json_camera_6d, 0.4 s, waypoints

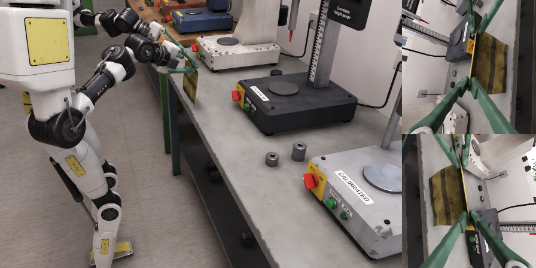R -30 -243 1230, 63 8 77, 51 -79 -33, 2. L -72 -318 1347, 86 49 12, -50 80 34, 1. Camera 1499, 0 -84 -54
{"right": {"position": [-0.030, -0.243, 1.230], "rotation": [-0.589, -0.602, 0.539, 0.507, -0.795, -0.334], "gripper": 0.002}, "left": {"position": [-0.072, -0.318, 1.347], "rotation": [-0.072, 0.353, -0.933, -0.501, 0.796, 0.340], "gripper": 0.001}}

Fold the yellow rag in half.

{"right": {"position": [0.000, -0.224, 1.254], "rotation": [-0.584, -0.599, 0.547, 0.503, -0.797, -0.336], "gripper": 0.000}, "left": {"position": [-0.043, -0.299, 1.371], "rotation": [-0.071, 0.351, -0.933, -0.504, 0.795, 0.338], "gripper": 0.000}}
